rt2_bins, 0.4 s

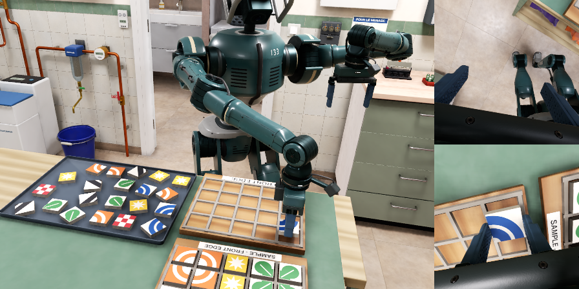R 619 -81 57, 1 0 -100, 89 -46 1, 47. L 319 241 245, 0 1 -100, -22 -98 0, 110. Base. Camera 1247 -456 640, -85 25 -46, 26 96 3

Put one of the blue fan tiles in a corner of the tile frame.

0 129 130 116 128 128 128 168 128 128 128 128 128 128 0 128 128 128
